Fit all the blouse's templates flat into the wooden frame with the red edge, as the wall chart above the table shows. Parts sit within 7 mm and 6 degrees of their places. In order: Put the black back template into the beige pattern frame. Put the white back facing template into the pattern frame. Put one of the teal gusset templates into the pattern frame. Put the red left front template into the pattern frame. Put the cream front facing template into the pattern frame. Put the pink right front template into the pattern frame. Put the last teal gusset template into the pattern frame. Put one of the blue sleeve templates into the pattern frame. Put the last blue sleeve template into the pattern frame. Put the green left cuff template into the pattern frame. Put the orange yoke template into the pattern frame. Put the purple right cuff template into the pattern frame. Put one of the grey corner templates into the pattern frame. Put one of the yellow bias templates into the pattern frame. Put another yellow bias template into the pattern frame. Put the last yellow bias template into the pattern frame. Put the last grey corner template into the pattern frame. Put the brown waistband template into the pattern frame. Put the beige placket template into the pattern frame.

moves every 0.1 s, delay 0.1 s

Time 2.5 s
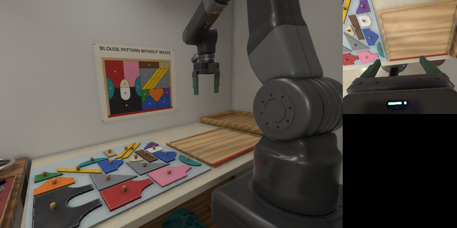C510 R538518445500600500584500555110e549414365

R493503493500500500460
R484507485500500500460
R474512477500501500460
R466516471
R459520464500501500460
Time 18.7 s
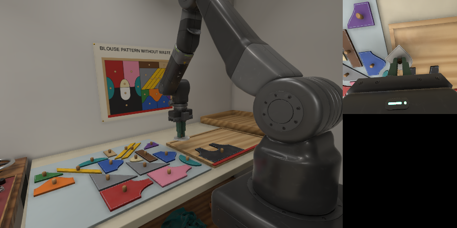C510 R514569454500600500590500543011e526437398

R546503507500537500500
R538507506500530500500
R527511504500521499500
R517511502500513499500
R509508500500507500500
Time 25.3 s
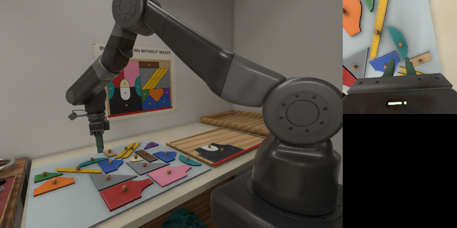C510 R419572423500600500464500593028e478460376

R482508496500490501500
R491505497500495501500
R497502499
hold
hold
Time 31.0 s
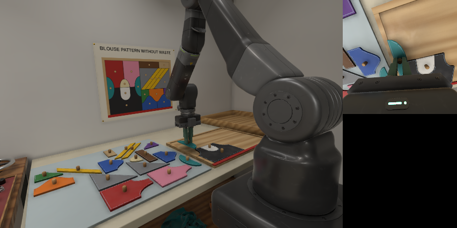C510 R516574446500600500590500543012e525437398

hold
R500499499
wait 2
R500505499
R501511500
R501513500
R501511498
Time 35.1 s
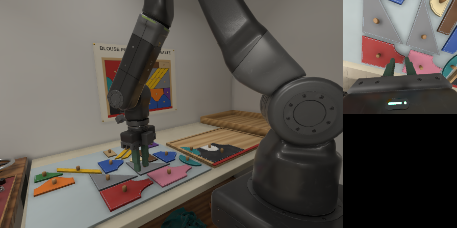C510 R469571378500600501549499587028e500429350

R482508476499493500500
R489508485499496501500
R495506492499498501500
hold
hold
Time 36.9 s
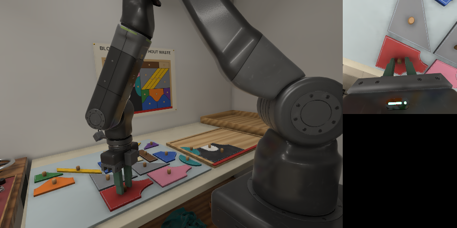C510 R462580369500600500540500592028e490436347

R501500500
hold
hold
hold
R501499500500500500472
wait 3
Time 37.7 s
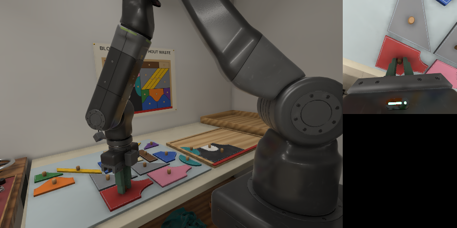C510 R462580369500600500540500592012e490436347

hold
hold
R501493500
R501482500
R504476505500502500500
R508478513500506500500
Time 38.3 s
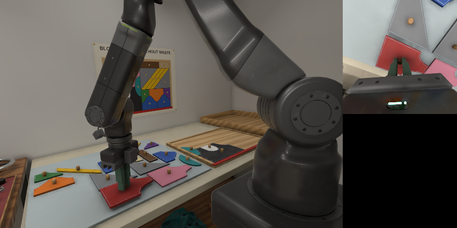C510 R462574369500600500541500591012e495432347

R513483524500511500500
R518488535500516500500
R523493545500521500500
R527496553501525500500
R529499557501527500500
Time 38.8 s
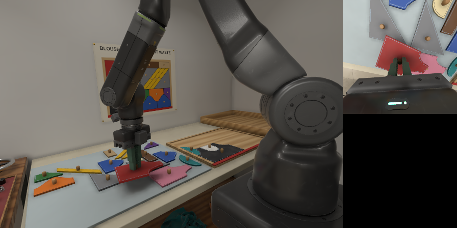C510 R471569386500600499565501576012e504428359

R530500558501527500500
R530500559501527499500
R530499559501528499500
R530499559500528500500
R530499559500528500500
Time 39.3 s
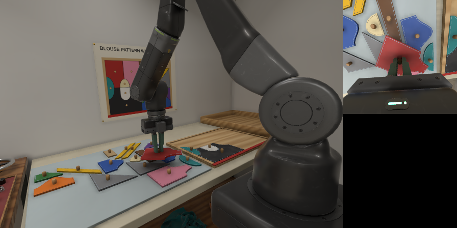C510 R488569417500600500594500535012e512431378

R530499559501528500500
R530500559501527500500
R529500557501526500500
R528500554501526499500
R524502547501523499500
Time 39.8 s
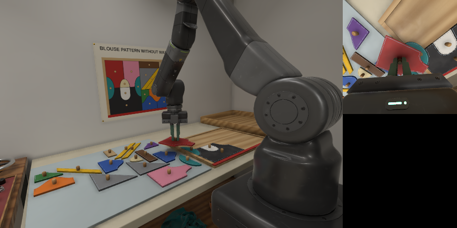C510 R506569451500600500598500480012e522437396

R520507539500518500500
R514510528500513500500
R509511517501509500500
R504508508
R502504502
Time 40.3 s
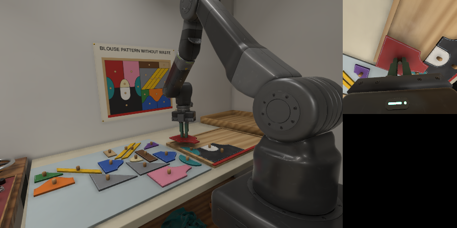C510 R513573464500600500591500459012e524444406

R501500500500500500500
R500499499
hold
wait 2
R500499498
hold
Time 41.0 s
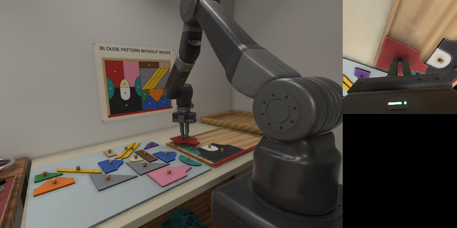C510 R513574465500600500591500459012e524444406

hold
R500499499
hold
hold
R500499499
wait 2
R500505499
R500510499
R500511499
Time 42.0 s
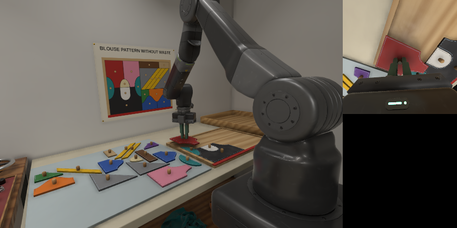C510 R513576464500600500591500459012e524446407

R500507499
R500505499
R500504499
R500503499
R499501499
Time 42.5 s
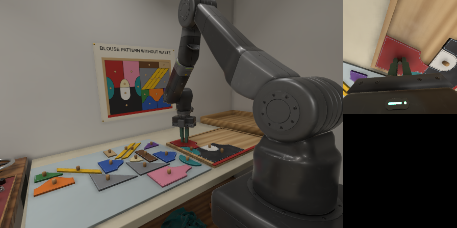C510 R513580464500600500591500458012e523447409

hold
hold
R499500499500500500516
hold
hold
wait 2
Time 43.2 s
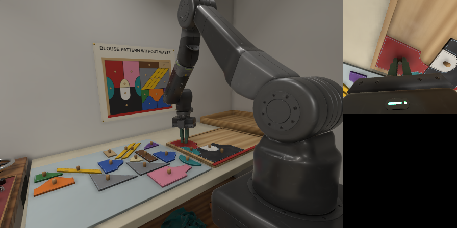C510 R513580464500600500591500459028e522448409

hold
R501493499
R501483499
R496479496500499500500
R488482490500497500500
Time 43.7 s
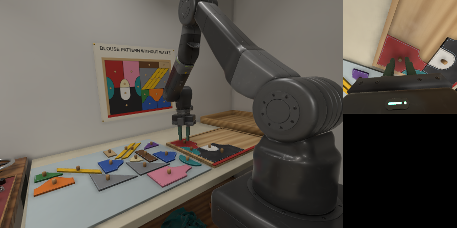C510 R512575464500600500591500459028e523444406

R478487482500494500500
R469491475500491500500
R461495469500488500500
R454497463500486500500
R449499459500485500500
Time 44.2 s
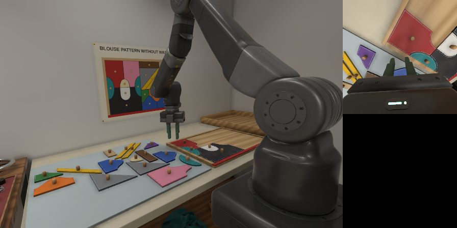C510 R494571451500600500597500476028e514440395

R448499458500485500500
R449499459500485501500
R452499462500485501500
R458501467499487501500
R466505473499490500500
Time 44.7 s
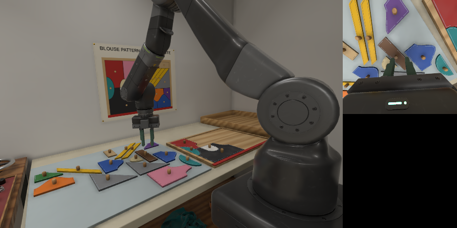C510 R466571431500600501600500503028e501441382

R476508480500493500500
R485508487500495501500
R493506493
hold
hold
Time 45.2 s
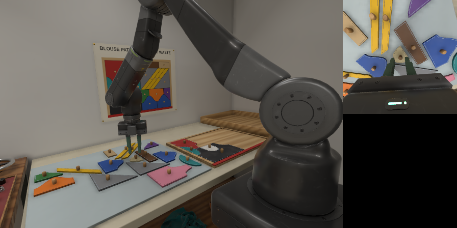C510 R458574424500600500599500511028e495443379

hold
hold
hold
R502499501
hold
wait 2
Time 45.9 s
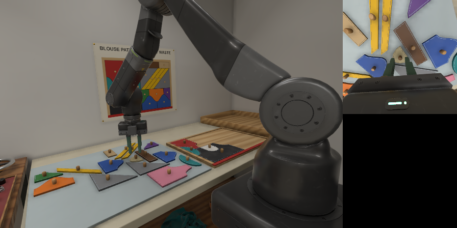C510 R459574425500600500599500511028e495443380

R502507500
R503514500
R503515500
R501509500
R501504500
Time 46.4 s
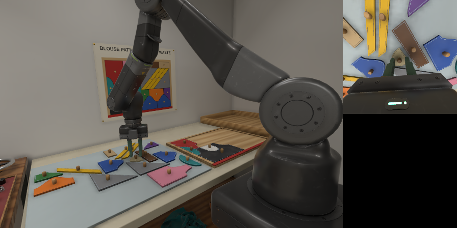C510 R459580425500600500599500511028e493447382

R501501500
hold
hold
R501499500500500500472
hold
hold
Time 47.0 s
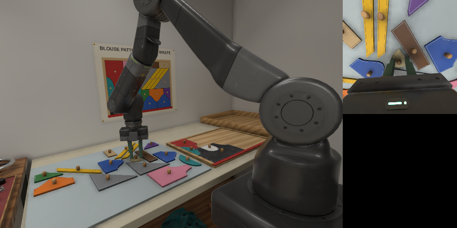C510 R459580425500600500599500511021e493447382

R501499499
hold
hold
R501497500
R501488500
R502478500
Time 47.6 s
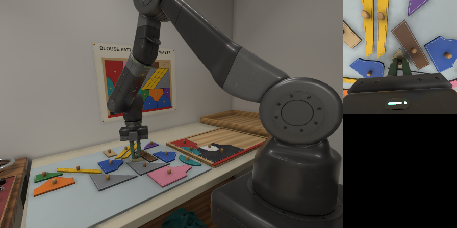C510 R459580425500600500599500511012e494446381

R510476503500505500500
R520480509500512500500
R532486515500519500500
R541490519500525500500
R551494524500531500500
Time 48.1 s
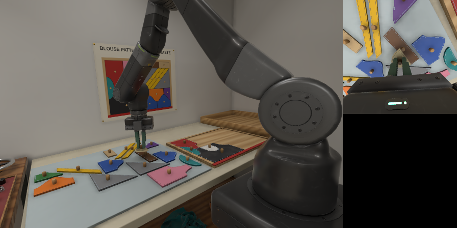C510 R469570430500600500599500490012e504438382

R558498527500535499500
R561500528500537499500
R561500528500537500500
R561499528500537500500
R561499528501537499500
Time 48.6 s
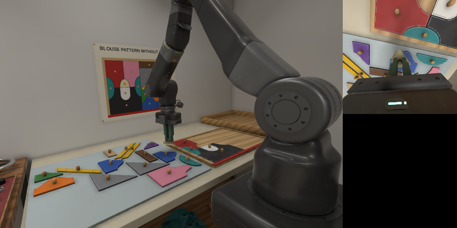C510 R501569443499600500572500430012e520435393

R559499527501535499500
R554500525500533500500
R545505521500527500500
R535510516500521499500
R523511510501514499500
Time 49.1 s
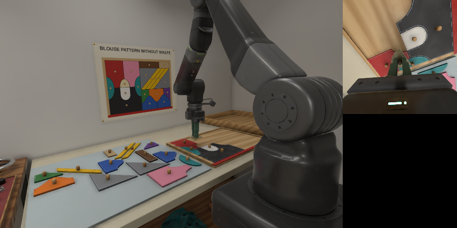C510 R529570456499600500521500402012e534437403

R513510506501509499500
R506506502
hold
hold
hold
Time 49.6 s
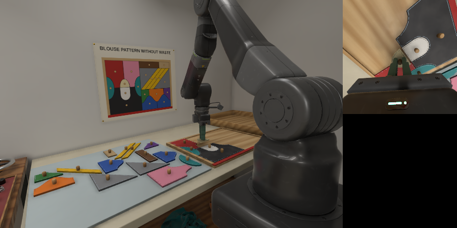C510 R535574458501600500509500400012e535439405

hold
hold
R499499498
hold
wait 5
R500505499501500501500
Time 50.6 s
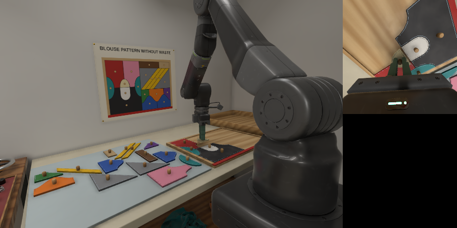C510 R534574458501600500509500400012e535439405

R500511500502500501500
R501513500
R500511499
R498507496
R496503494
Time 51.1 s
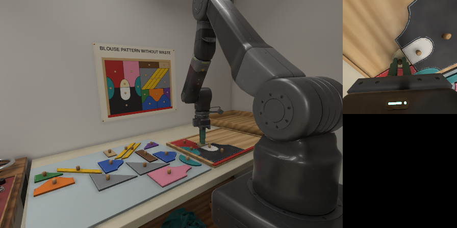C510 R534580458500600502509502400012e534442408

R497500495
hold
hold
hold
R500499499500500500516
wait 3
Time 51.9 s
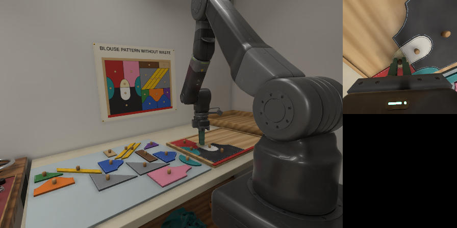C510 R533580457500600502509502400028e533442408

hold
hold
R500494499
R500484499
R498479495500497500500
R493482487500490500500
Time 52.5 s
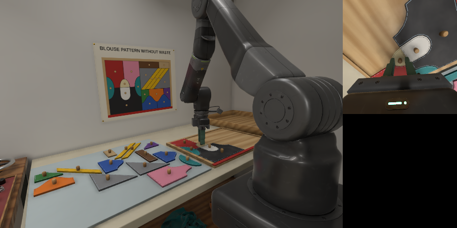C510 R533575456500600502511502401028e534439404

R487487477500481500500
R482490467500474500500
R477494458500466500500
R473497451500459500500
R470499446500456500500
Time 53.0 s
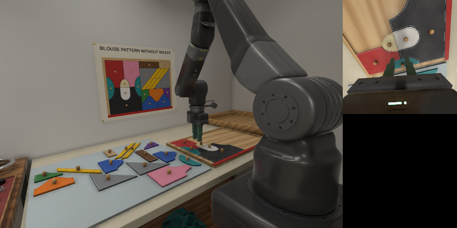C510 R523571441499600502554502416028e529431392

R470500445499455499500
R470500445499455499500
R470499445499455500500
R471499446499456500500
R472500449500458500500
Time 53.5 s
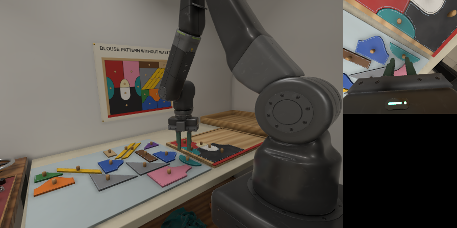C510 R506570412500600500599500485028e517427375

R476502455500463500500
R480505463499469500500
R486507474499478500500
R491508484499487501500
R496506491499493501500
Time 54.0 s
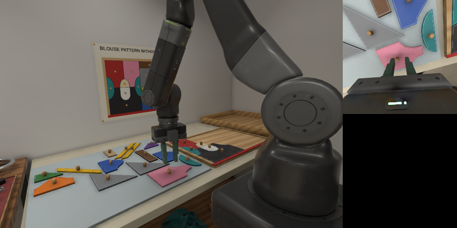C510 R495573393500600500591499541028e509427365

R499503497
hold
hold
hold
hold
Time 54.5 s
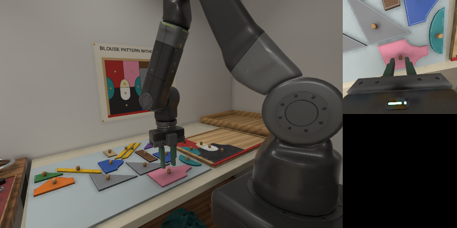C510 R494574391500600500590501544028e508428365

hold
R501500500
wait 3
R502507500
R502514500
R502515500
R501510500
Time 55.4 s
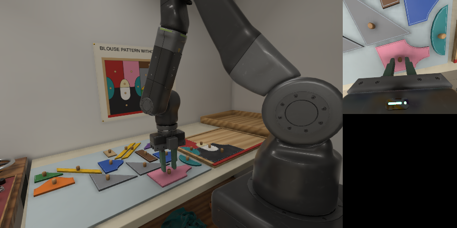C510 R494579391500600500590500544028e504431368

R501505500501500500500
hold
hold
hold
R500499500500500500472
hold
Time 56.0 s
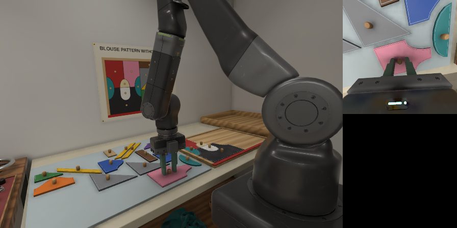C510 R494580392500600500590500544028e502432368

hold
hold
hold
hold
R501493499
R501482499
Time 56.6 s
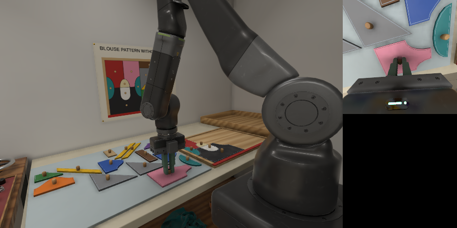C510 R494579392500600500590500544012e503432368

R504476504500502500500
R507478514500507500500
R511484525500513500500
R515489536500519500500
R519493546500524500500
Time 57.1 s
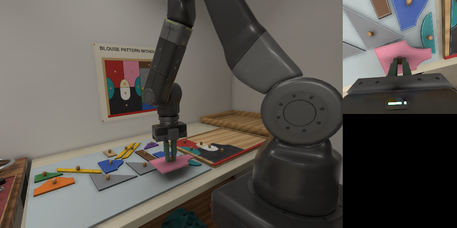C510 R498570399500600500595500532012e515426369

R523497555500528500500
R525499559500531500500
R526500561501532499500
R526500561501532499500
R525500561501531500500
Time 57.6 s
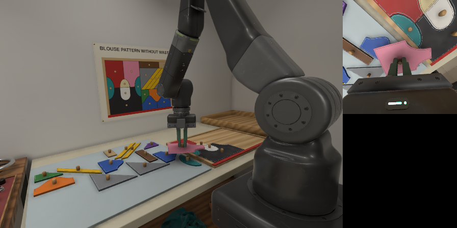C510 R511569429500600500597500477012e524430387

R525500561501532500500
R525499561501532499500
R525499559501531499500
R524499556501529500500
R521503549500526500500
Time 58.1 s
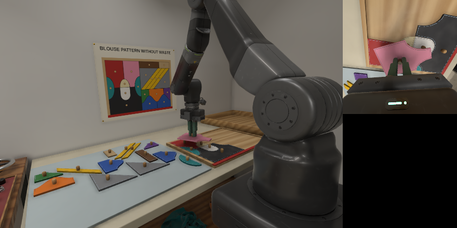C510 R527569464500600500564500423012e533439405

R516507539500521500500
R511511528501515500500
R507511517501509500500
R504508508501505500500
R501503503
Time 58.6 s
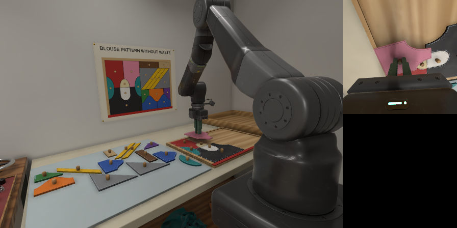C510 R533574478500600500543500410012e536448414

R500500500
hold
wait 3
R499499498
hold
hold
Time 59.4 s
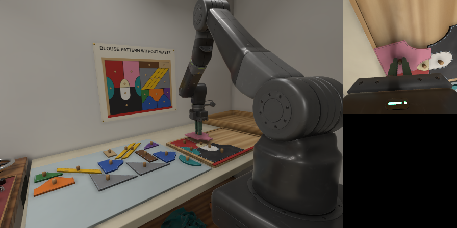C510 R533574478500600500543500410012e535448414

hold
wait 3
R500504499
R500509499
R500510499
R500507499
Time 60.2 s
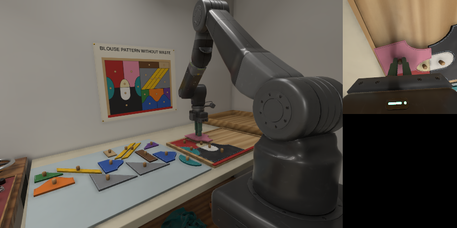C510 R533577478500600500543500410012e535450416

R500505499
R500504499
R500502499
R499501499
hold
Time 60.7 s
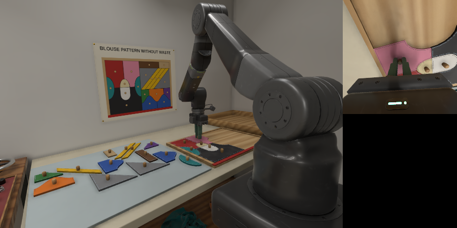C510 R533580478500600500543500410012e535452417

hold
hold
R500499499500500500516
hold
hold
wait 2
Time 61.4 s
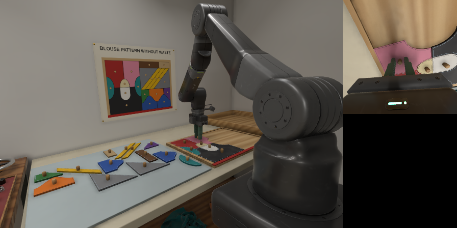C510 R532580478500600500543500410028e534452417

hold
R500493499
R500483499
R498479494500499500500
R496482485500498500500
